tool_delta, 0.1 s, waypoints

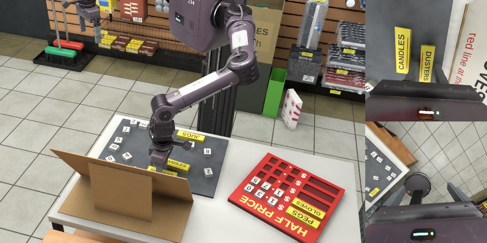R -336 753 1501, 0 100 0, -64 0 77, 110. L -25 1054 1041, 0 100 0, -30 0 -95, 41. Base. Camera 1084, 3 62 78, 100 -5 0

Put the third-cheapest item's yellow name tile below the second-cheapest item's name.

R500500500500500500500 L500500499500500500483 B500500500
